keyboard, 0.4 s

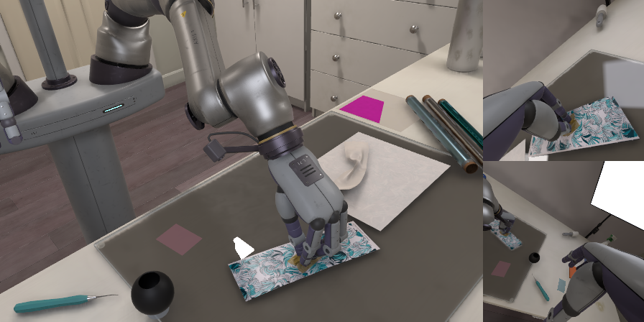R -313 210 452, 0 100 0, 50 0 -87, 106, tips 16 -12 136, 28 115 137, 6 116 138, -18 116 134. L 56 450 430, -1 100 0, -61 0 79, 0, tips 16 -44 137, 23 -57 139, 6 -56 137, -12 -55 134. Camera 474, -4 55 83, 100 8 0

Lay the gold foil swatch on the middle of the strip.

R> a19 s16 e3 L> a5 r26 w5 z32 thumb 0 12 0 index 2 -16 -1 middle 0 -16 -1 ring -1 -12 0
